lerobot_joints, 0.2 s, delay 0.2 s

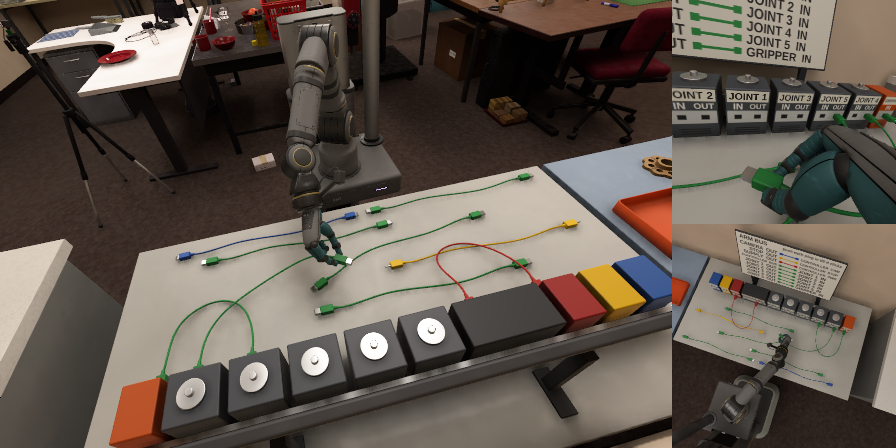R joints 29 9 5 112 56 22 -22, 540 -121 82, 35 46 -82, 80 -61 0, 6, tips 13 26 104, 13 51 105, 6 37 56. Torso joints 389. Base. Camera 944 -172 611, -68 10 -72, 24 97 -9
{"j1.pos": 29.5, "j2.pos": 9.3, "j3.pos": 4.9, "j4.pos": 112.2, "j5.pos": 56.2, "j6.pos": 21.7, "j7.pos": -22.2, "grip.pos": 7, "thumb_x.pos": 12.9, "thumb_y.pos": 26.0, "thumb_z.pos": 104.3, "index_x.pos": 13.1, "index_y.pos": 51.4, "index_z.pos": 105.3, "middle_x.pos": 5.8, "middle_y.pos": 37.2, "middle_z.pos": 56.5, "t1.pos": 388.7, "forward.pos": 0.0, "left.pos": 0.0, "turn_left.pos": 0.0}

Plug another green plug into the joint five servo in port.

{"j1.pos": 22.2, "j2.pos": 8.5, "j3.pos": -1.4, "j4.pos": 112.7, "j5.pos": 40.7, "j6.pos": 12.9, "j7.pos": 2.8, "grip.pos": 0, "thumb_x.pos": 14.0, "thumb_y.pos": 37.3, "thumb_z.pos": 101.3, "index_x.pos": 14.9, "index_y.pos": 41.4, "index_z.pos": 102.4, "middle_x.pos": 5.8, "middle_y.pos": 38.3, "middle_z.pos": 52.9, "t1.pos": 388.7, "forward.pos": 0.0, "left.pos": -0.1, "turn_left.pos": 0.0}
